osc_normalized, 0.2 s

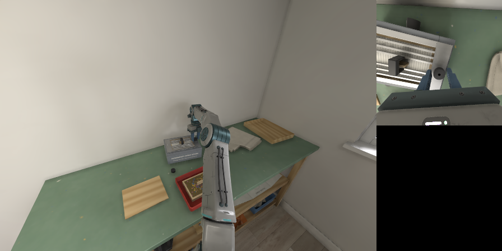R 667 -306 974, 0 0 -100, 12 -99 0, 38. Base. Camera 3 107 1531, 76 -41 -50, -47 -88 0

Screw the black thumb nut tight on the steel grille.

[0.002, -0.001, -0.002, 0.000, 0.000, 0.599, 0.31, 0.000, 0.000, 0.000]
